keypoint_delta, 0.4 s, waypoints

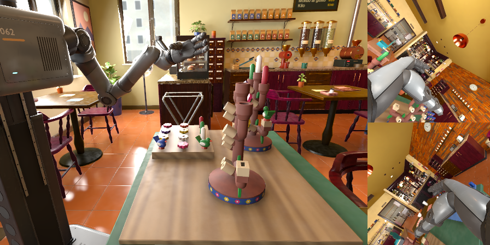R -275 1 237, 95 -5 29, 29 -1 -96, 96, tips 17 -13 122, 29 106 123, 6 107 125, -18 107 121. L 17 -42 771, 5 -13 -99, -97 22 -8, 96, tips 17 13 122, 29 -106 123, 6 -107 125, -18 -107 121. Base. Camera 369, -1 31 95, 100 2 0

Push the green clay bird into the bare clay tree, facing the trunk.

R499500502499499500499499500 L498499501499501500499500500 B520499443
